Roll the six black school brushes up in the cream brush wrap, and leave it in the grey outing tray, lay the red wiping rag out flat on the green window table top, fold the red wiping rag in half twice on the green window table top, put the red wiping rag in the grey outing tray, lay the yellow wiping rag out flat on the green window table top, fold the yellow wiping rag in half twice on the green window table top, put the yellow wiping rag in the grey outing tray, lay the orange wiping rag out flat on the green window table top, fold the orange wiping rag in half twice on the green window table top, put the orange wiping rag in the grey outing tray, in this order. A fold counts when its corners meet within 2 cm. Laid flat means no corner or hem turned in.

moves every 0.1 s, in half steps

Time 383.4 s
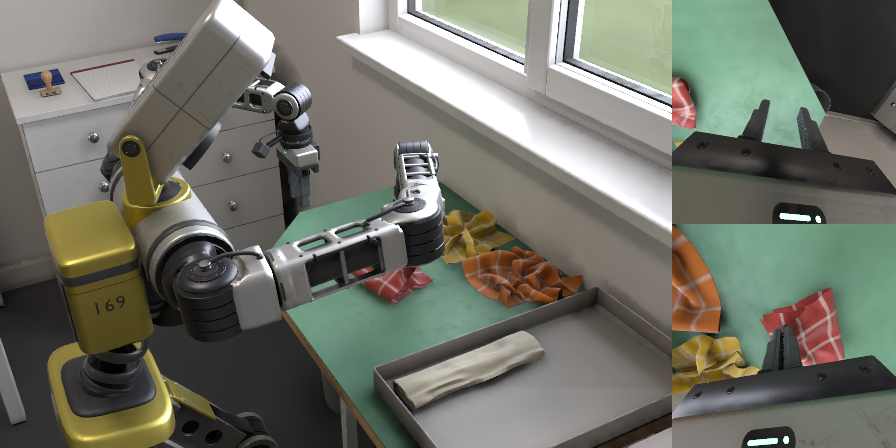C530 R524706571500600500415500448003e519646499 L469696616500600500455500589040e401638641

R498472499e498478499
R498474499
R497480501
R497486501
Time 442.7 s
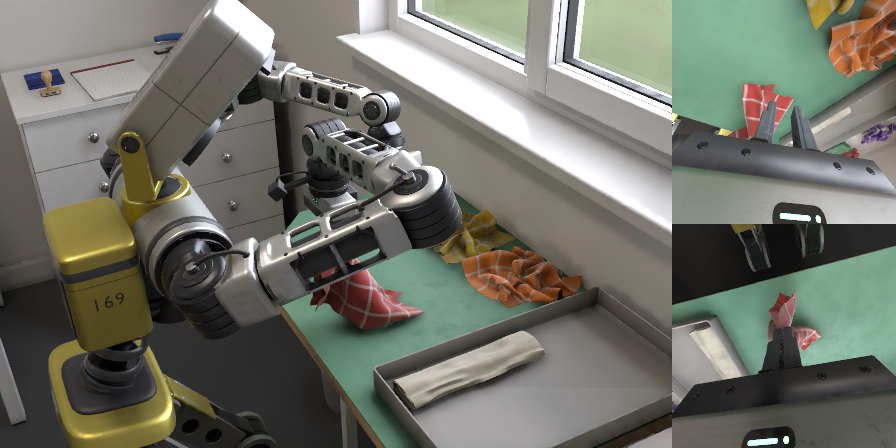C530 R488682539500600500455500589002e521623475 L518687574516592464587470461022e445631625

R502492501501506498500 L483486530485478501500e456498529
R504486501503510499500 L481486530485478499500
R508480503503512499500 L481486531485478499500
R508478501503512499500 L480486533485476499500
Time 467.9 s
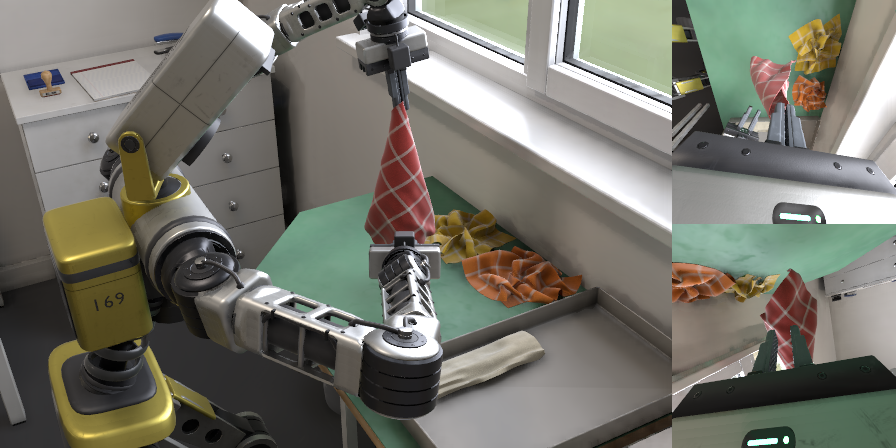C530 R519681546506531595400500506019e511646424 L520632579514599502594486532002e453610604

L500500500496466501500
L500500500494464500500
L500500500494462498500
L499500502494462498500e494490500
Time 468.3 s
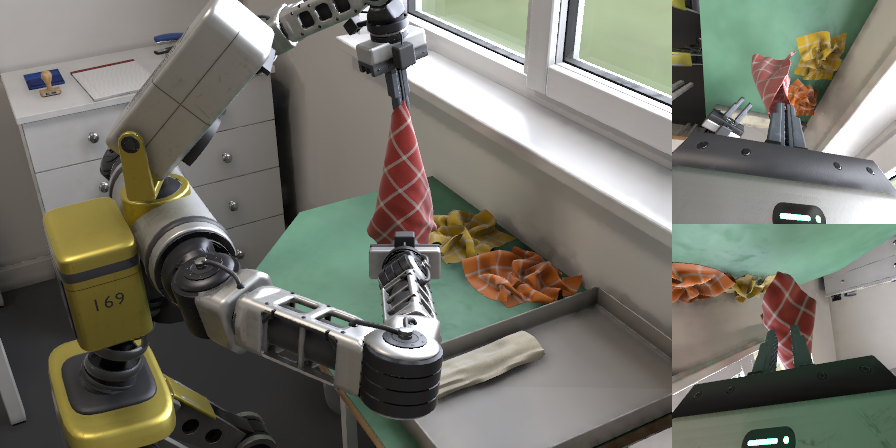C530 R519681546506531595400500506019e511646424 L520632579514599501582488556002e453610604

L501500503496464501500
L499498502496464501500
L500500500494462500500
L500500500494462498500
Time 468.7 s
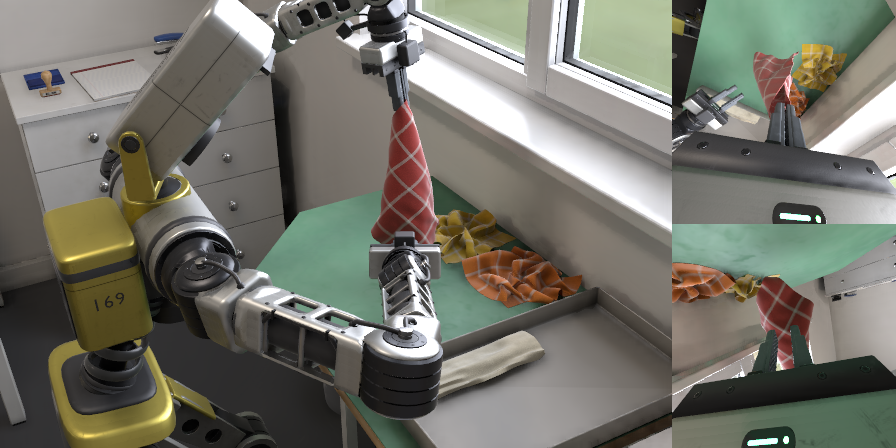C530 R519681546506531595400500506019e511646424 L520632579514599501564490576002e452608603

L500500500494464498500
L500500500496464501500
L500500500496464501500
L502500501494462500500
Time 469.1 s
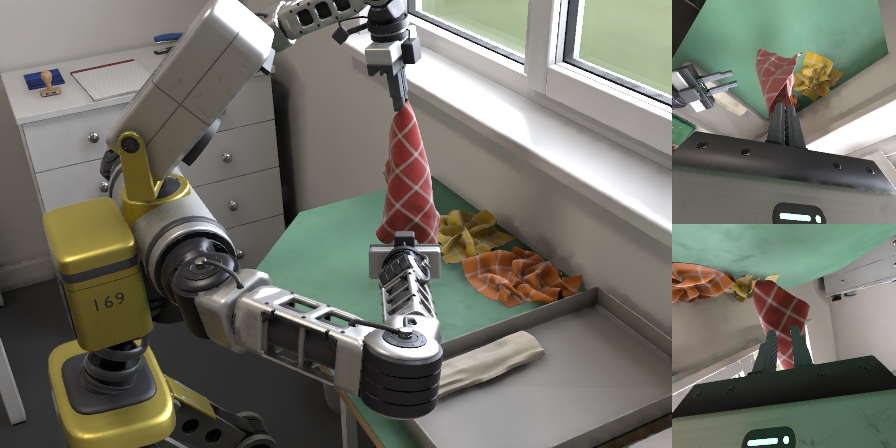C530 R519681546506531595400500506019e511646424 L520632579514599502541493591002e452608603

L500500500494462498500
L499500502494464498500e496490499
L500500500496464501500
L499498502496462501500
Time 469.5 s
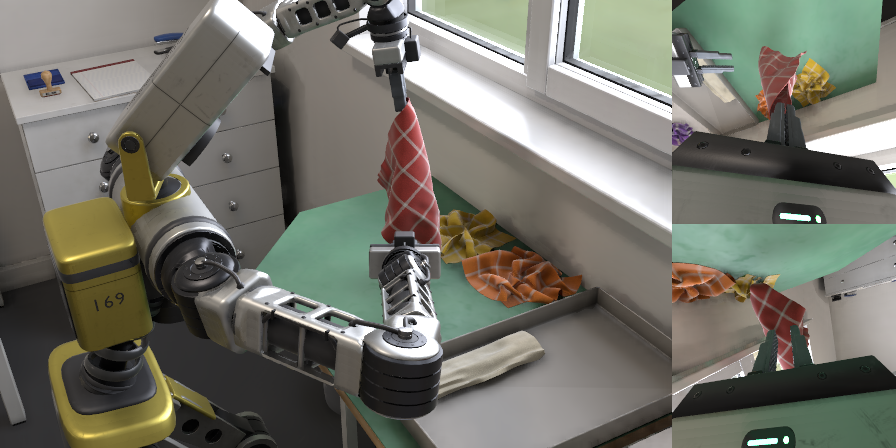C530 R519681546506531595400500506019e511646424 L520632579514599502514496599002e451607603

L500500500494464498500
L499500502494464498500
L502500501494464500500
L502500501496462501500
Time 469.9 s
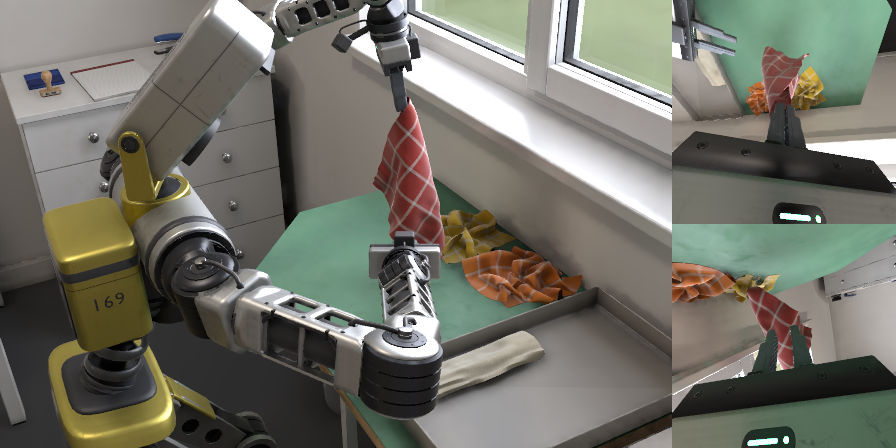C530 R519681546506531595400500506019e511646424 L520632580514599501487501599002e451607603

L500500500496462501500
L499500502494464498500
L500500500494464498500e494492498
L500500500494462500500
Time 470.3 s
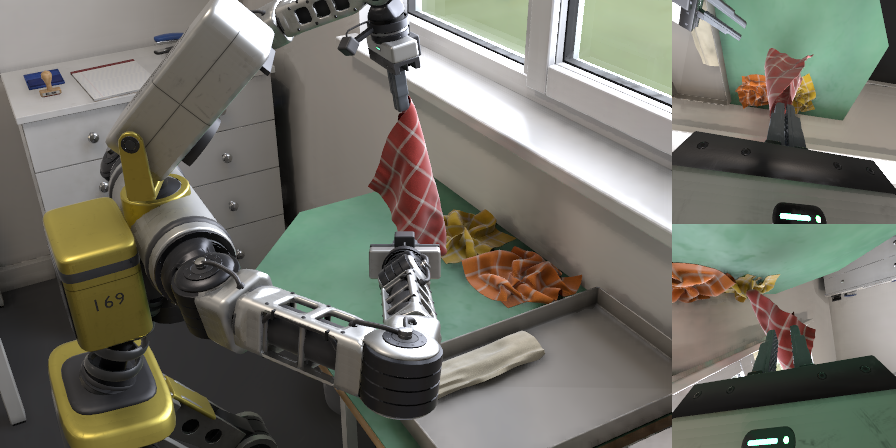C530 R519681546506532595400500506019e511647424 L520632580514599501461504592002e450606603

L500498500496462501500
L499498502496464499500
L499500502494464498500
L500500500494464500500
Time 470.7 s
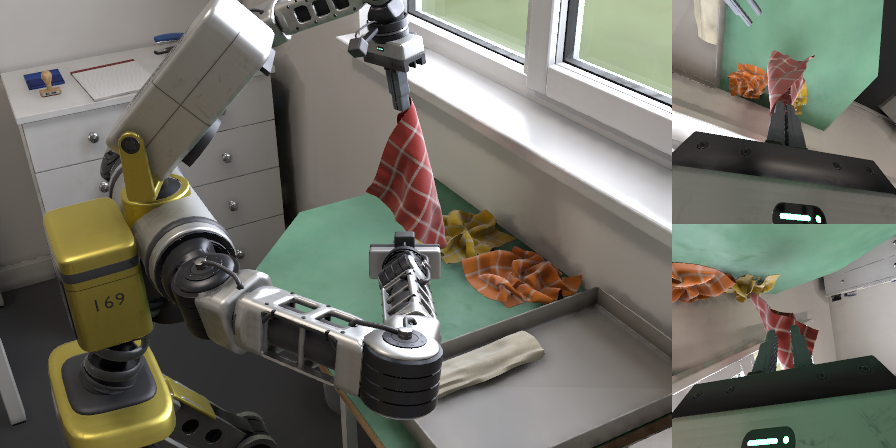C530 R519681546506531595400500506019e511646424 L520632580514599502437508577002e450605602

L502500501494464500500
L502500501496462501500
L499500502496462499500e495490496
L500500500494464498500
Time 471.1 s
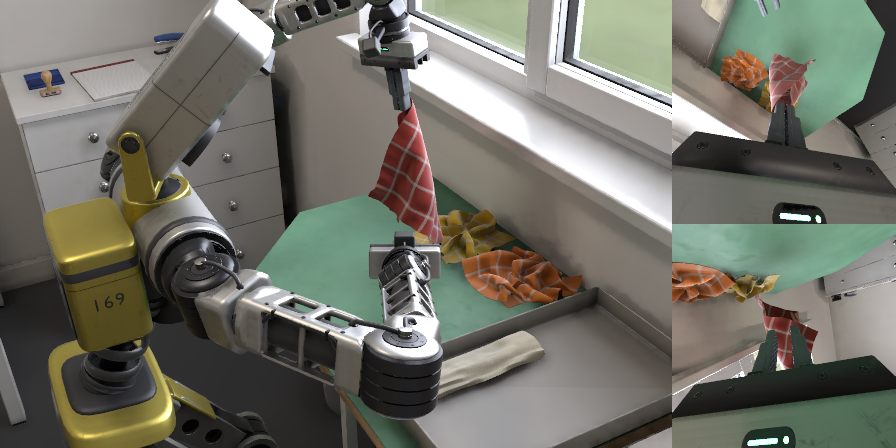C530 R519681546506531595400500506019e511646424 L520632580514599502418510557002e450604601

L500500500494464498500
L500500500494464500500
L500500500496462501500
L499500502496462501500
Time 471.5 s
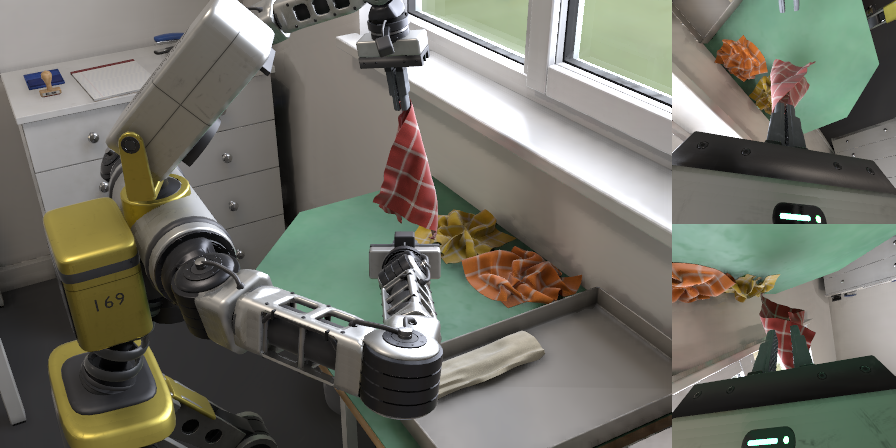C530 R519681546506531595400500506019e511646424 L520632580514599502406513532002e449604601

L499500502494464498500
L501498503494464498500
L500498500494464500500e496490494
L501500498496462501500
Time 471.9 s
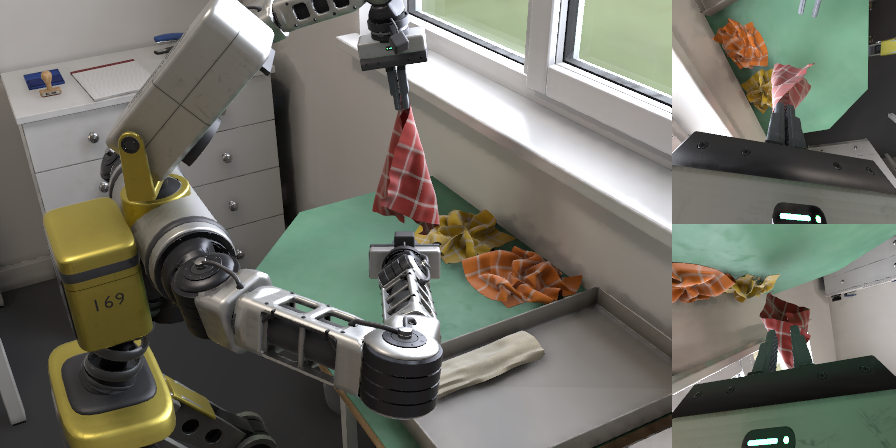C530 R519681546506531595400500506019e511646424 L520632580514599501401514506002e448603601

L500500500496464499500
L500500500496468499500
L499500502496474499500
L502500501496478501500
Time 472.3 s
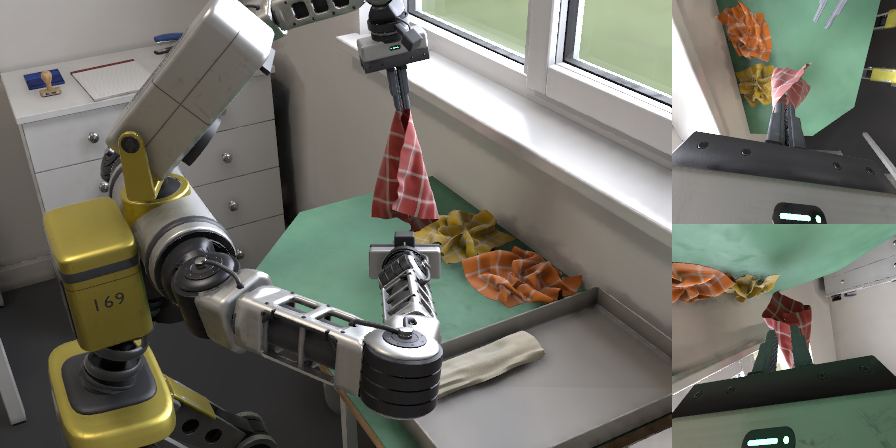C530 R519681546506531595400500506019e511646424 L520632580514599502403514482002e448602600

L502500501496480501500
L500500500498482499500
L500500500498484499500
L499500502498490499500
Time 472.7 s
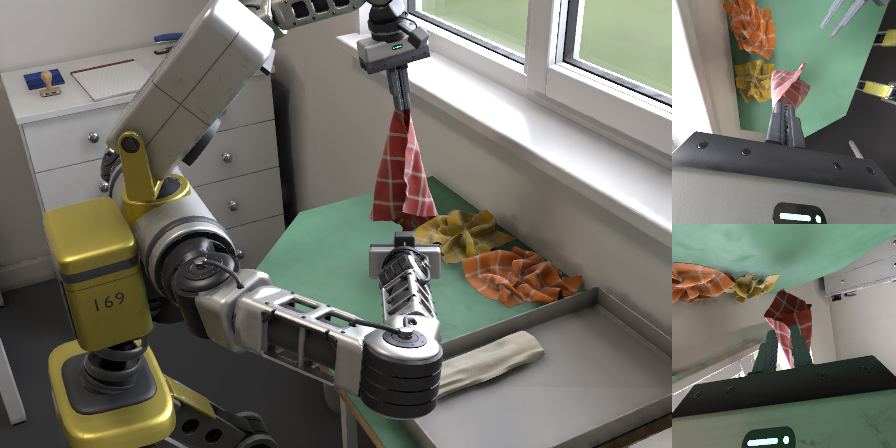C530 R519681546506531595400500506019e511646424 L520632580514599502406514468002e448602600

hold
L500500500
hold
hold
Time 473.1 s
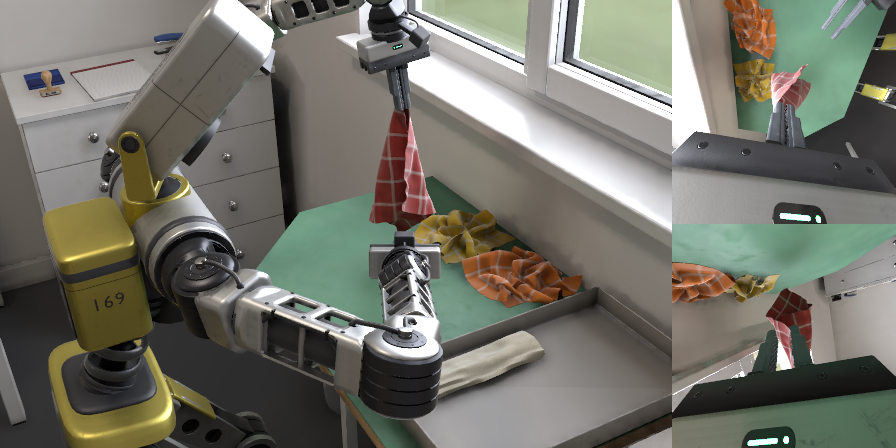C530 R519681546506531595400500506019e511646424 L520632580514599501407514467002e448602600

hold
hold
hold
hold
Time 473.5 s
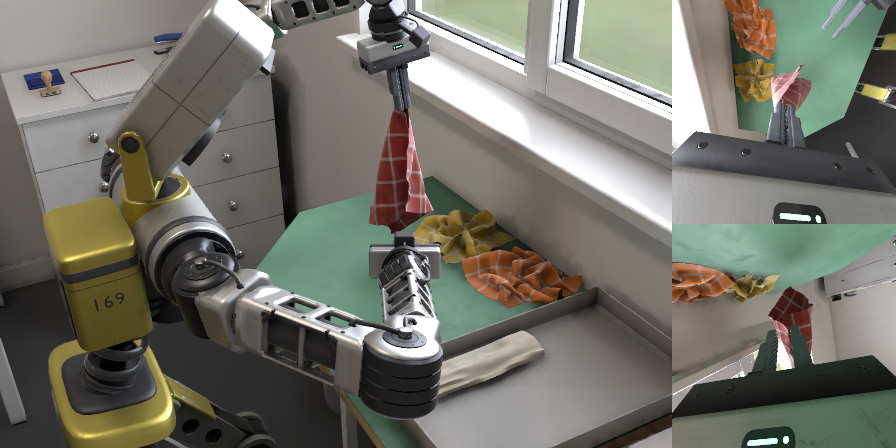C530 R519681546506531595400500506019e511646424 L520632580514599501407514467002e448602600

hold
hold
hold
hold
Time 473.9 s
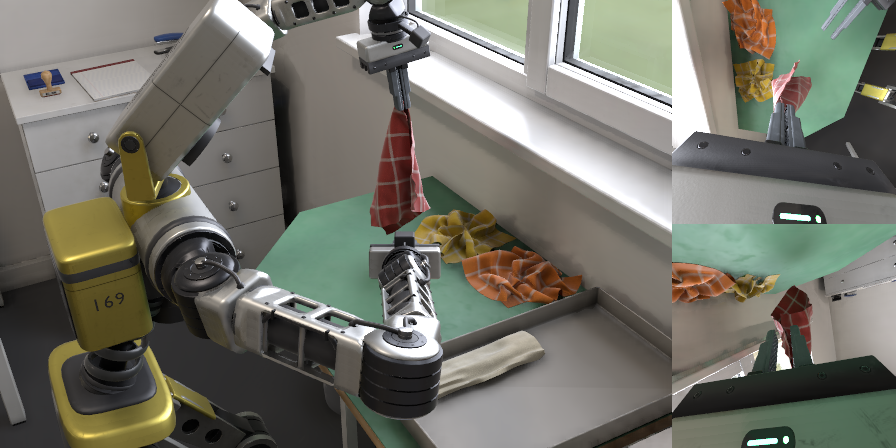C530 R519681546506531595400500506019e511646424 L520632580514599501407514467002e448602600

hold
hold
hold
hold
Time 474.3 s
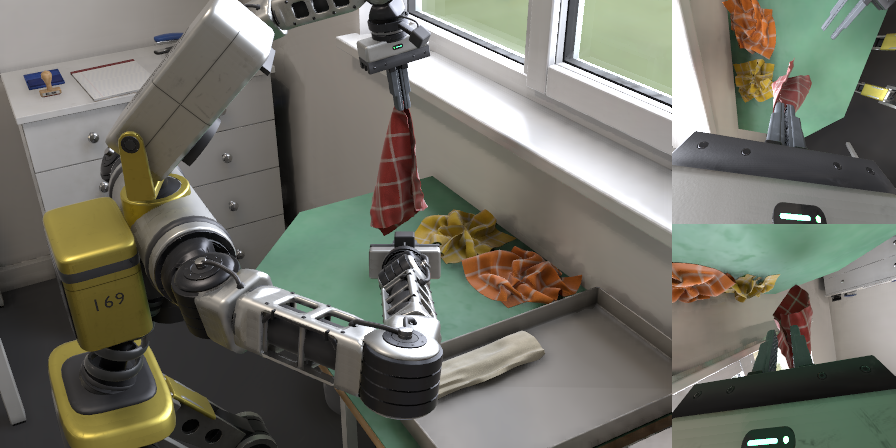C530 R519681546506531595400500506019e511646424 L520632580514599501407514467002e448602600

hold
hold
hold
hold
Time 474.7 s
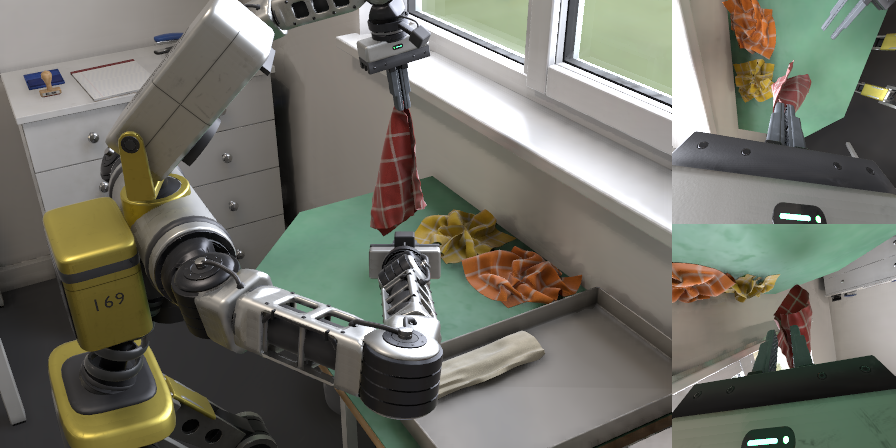C530 R519681546506531595400500506019e511646424 L520632580514599501407514467002e448602600

R505488510496500501500
R512476521491500501500
R516470527489498501500
R518472527487500500500
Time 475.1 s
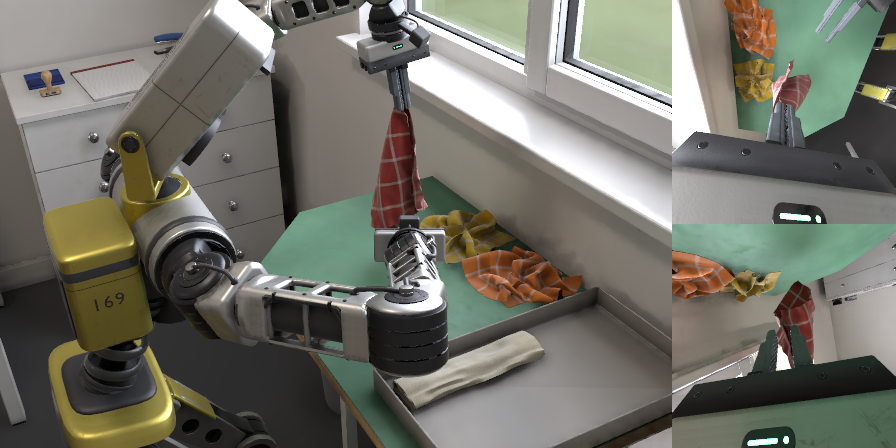C530 R522676550505537593400500505019e514637429 L520632580514599501407514467002e448602600

R518472527487500500500
R516476529487500502500
R516478533489500501500
R516482535489500501500
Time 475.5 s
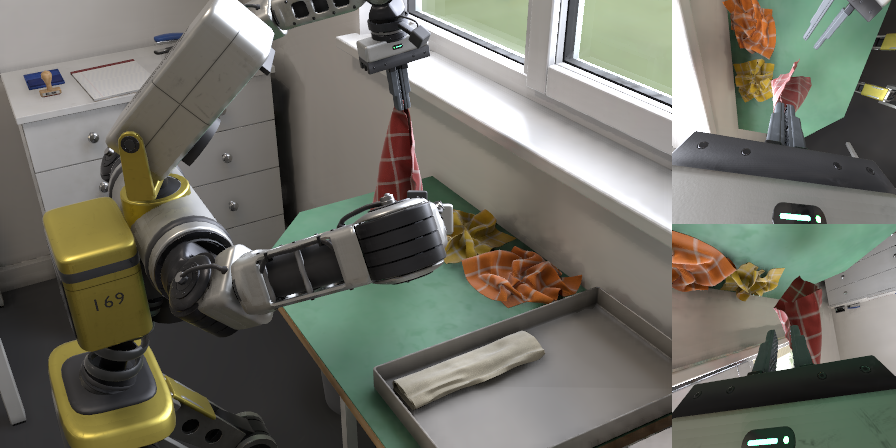C530 R525672557505545589400500505019e512615443 L520632580514599501407514467002e448602600

R514488534487500500500e478424577
R510492537487502500500
R508502539489502501500e488466568
R506508538489500501500e491476563
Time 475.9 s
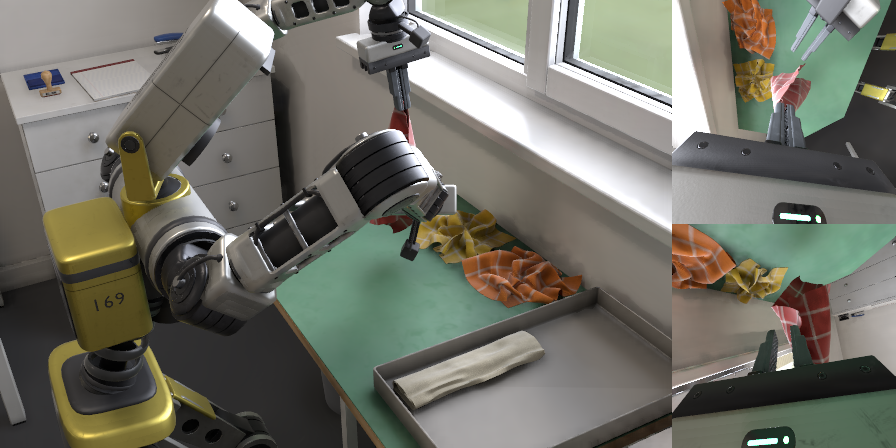C530 R527671565505553585400500506019e508602458 L520632580514599501407514467002e448602600

R505508529e499494540
R502508520e508506520
R501512517e513514513
R502512520e514516513
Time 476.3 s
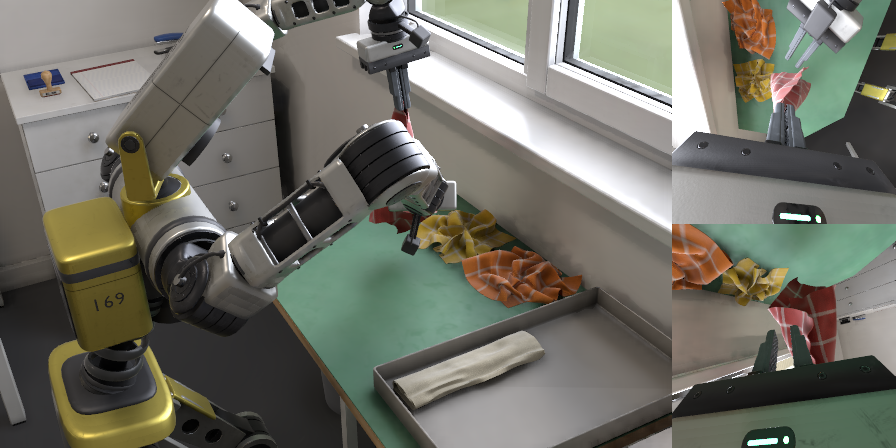C530 R528673569505554584400500506019e509602465 L520632580514599501407514467002e448602600

R501514522e514518513
R502512520e514518513
R501512517e513516513
R502508513e509512510
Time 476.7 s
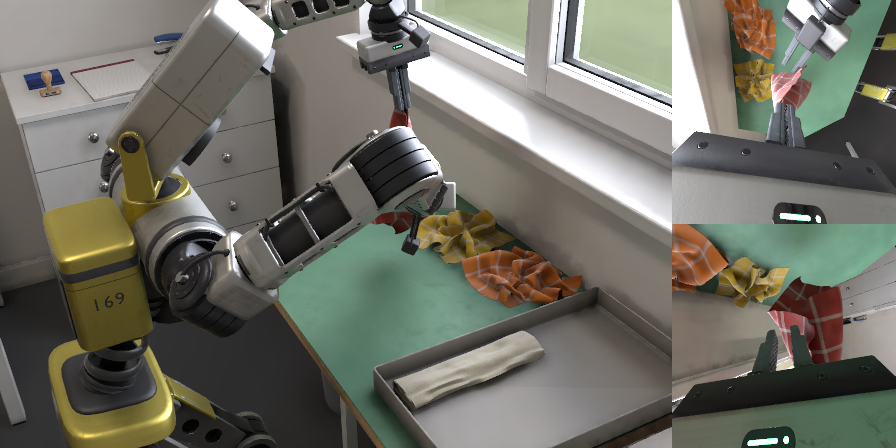C530 R528676573505554584400500506019e512606468 L520632580514599501407514467002e448602600

Re505508504
R501500503
R500500500
hold
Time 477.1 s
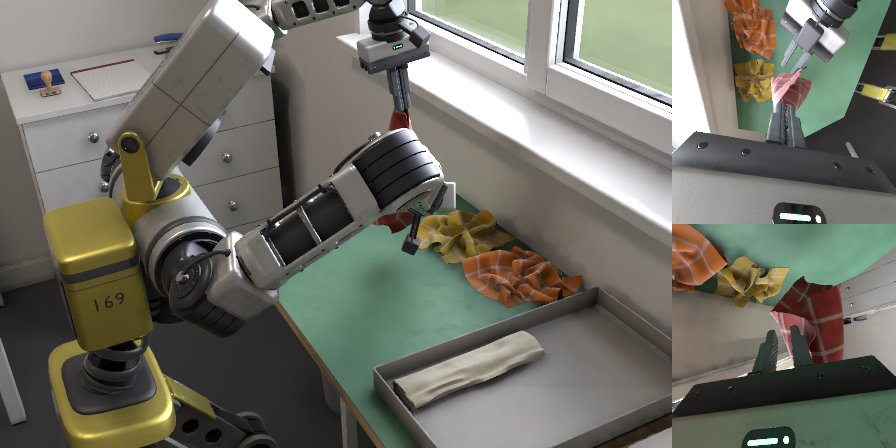C530 R528676574505554584400500506019e512607469 L520632580514599501407514467002e448602600

hold
R500500500500500500481
hold
hold
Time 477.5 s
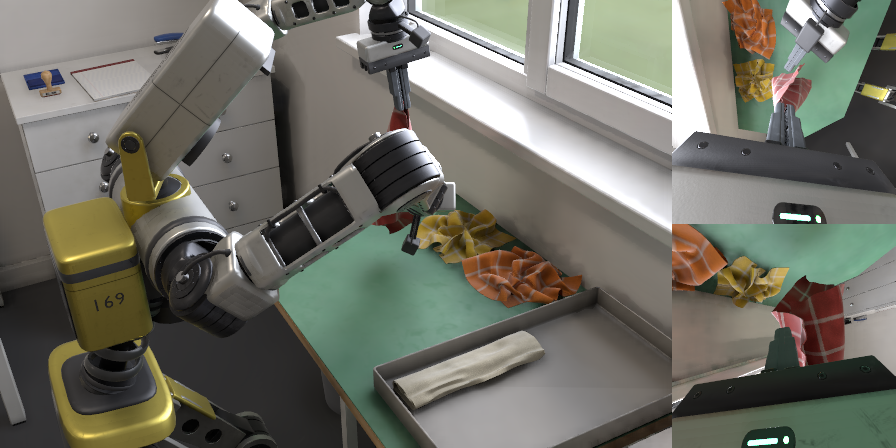C530 R528676574505554584400500506000e512607469 L520632580514599501407514467002e448602600

hold
hold
hold
hold
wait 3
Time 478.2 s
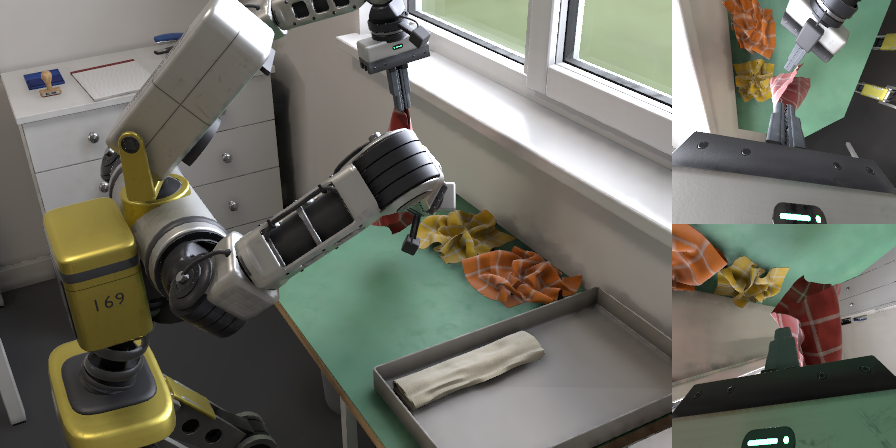C530 R528676574505554584400500506000e512607469 L520632580514599501407514467002e448602600

R500498494
R500494487
R499488483
R496484480500500500510
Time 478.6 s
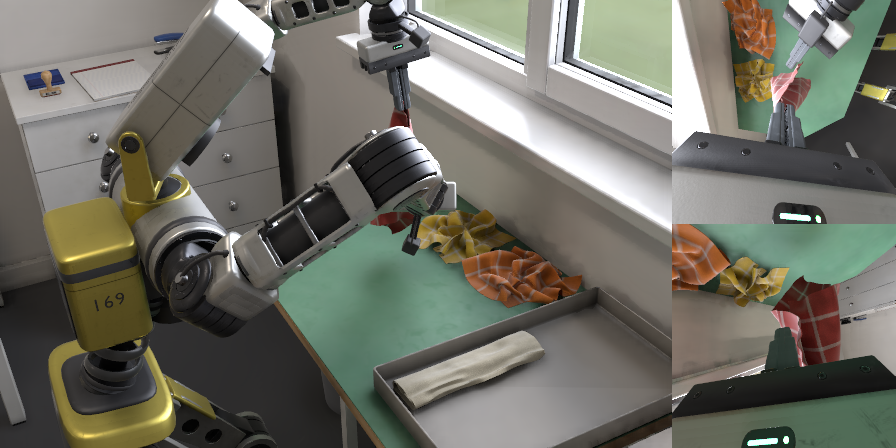C530 R528674571505554584400500506000e511605467 L520632580514599501407514467002e448602600

R498484476500500500507
R498484474500500500519
R498486476e486484480
R499486478500500500534e490490480
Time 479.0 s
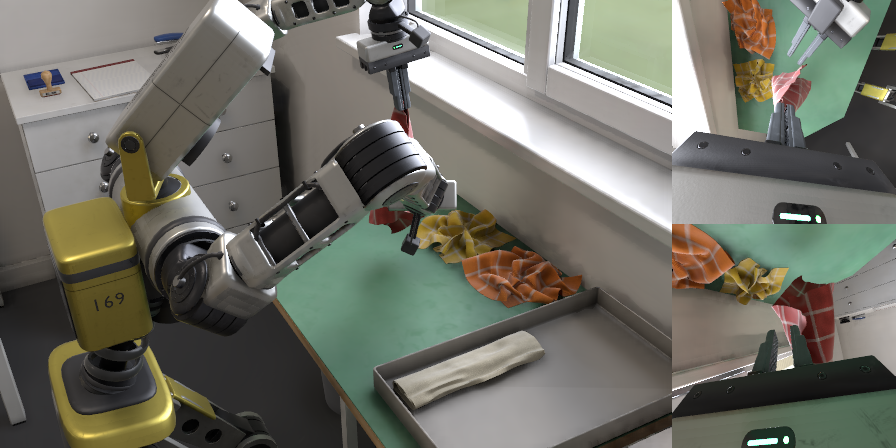C530 R527671566505554584400500506032e508601463 L520632580514599501407514467002e448602600

R500488481e493496478
R501490485e496498482
Re497500490
hold
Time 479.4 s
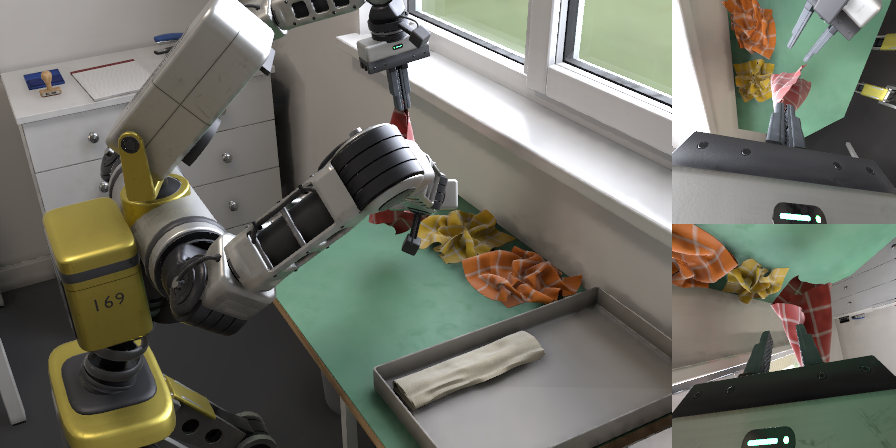C530 R527669563505554584400500506034e507601459 L520632580514599501407514467002e448602600

hold
hold
R498500499
hold
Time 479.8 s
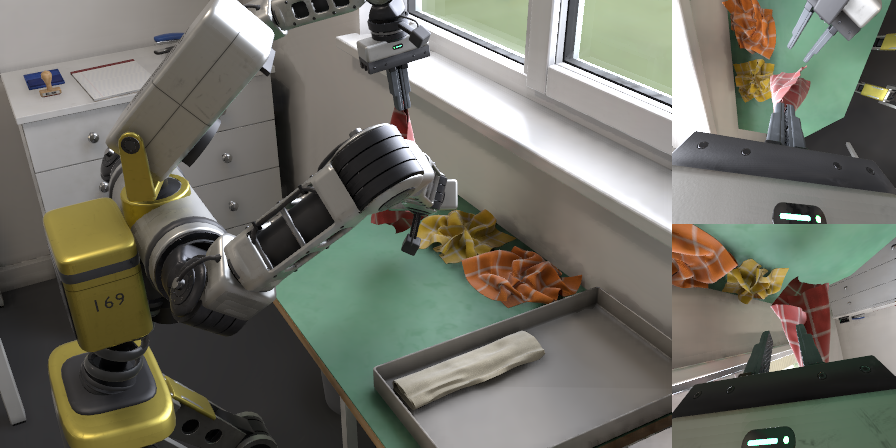C530 R527669564505554584400500506034e507601459 L520632580514599501407514467002e448602600

hold
hold
hold
hold
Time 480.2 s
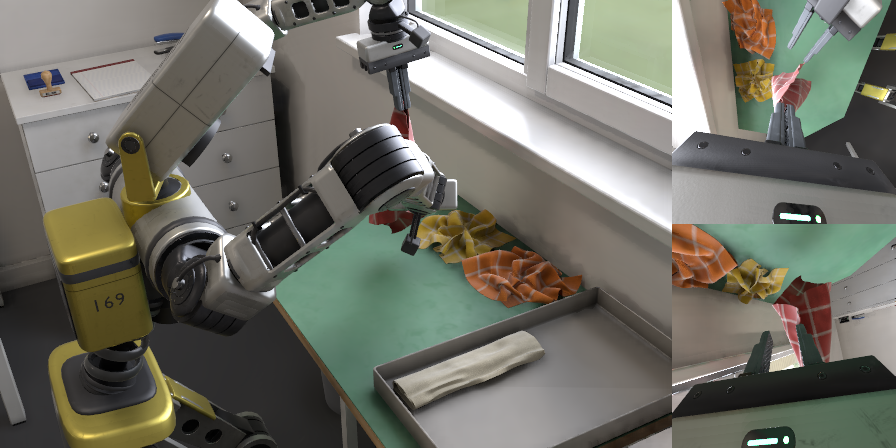C530 R527669564505554584400500506034e507601459 L520632580514599501407514467002e448602600

hold
hold
hold
hold
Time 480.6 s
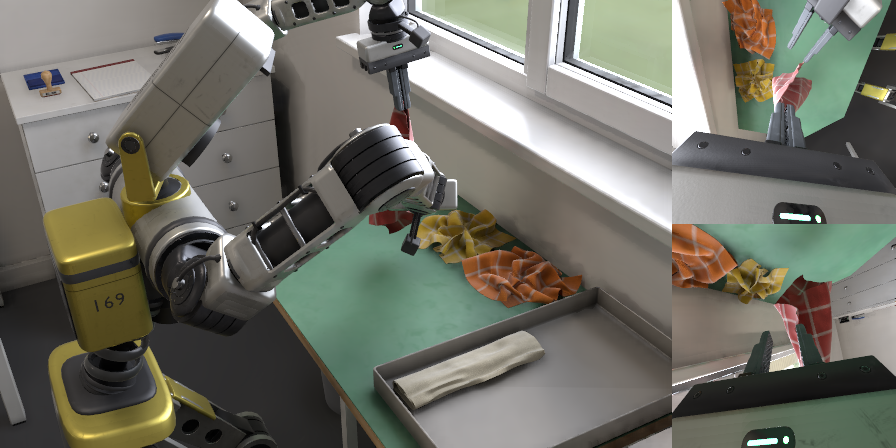C530 R527669564505554584400500506034e507601459 L520632580514599501407514467002e448602600

hold
hold
hold
hold
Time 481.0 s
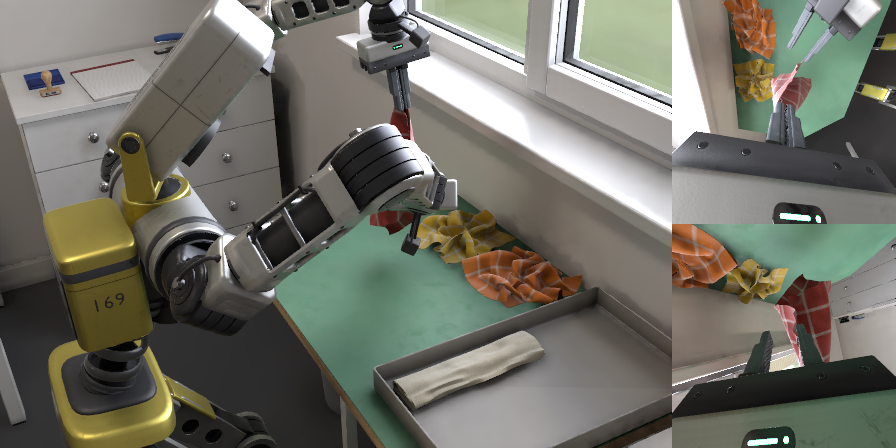C530 R527669564505554584400500506034e507601459 L520632580514599501407514467002e448602600

hold
hold
hold
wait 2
R497498497
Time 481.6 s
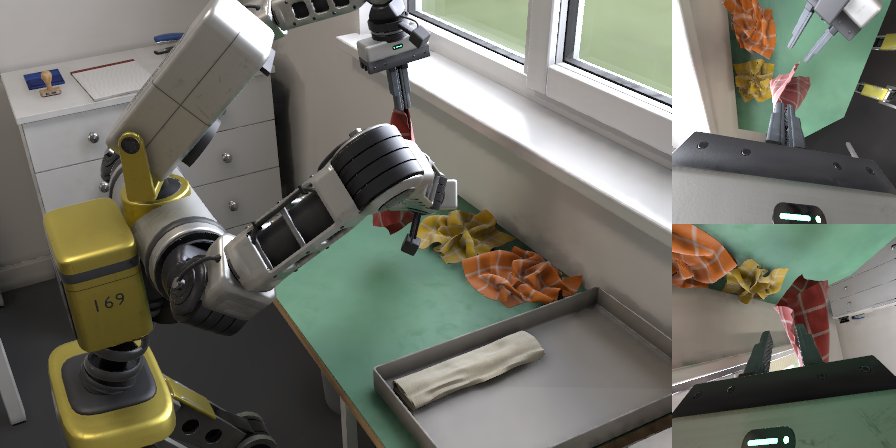C530 R527669564505554584400500506034e507601459 L520632580514599501407514467002e448602600

R491498495500502500500
R486498493
R483498494500502500500
R484502499
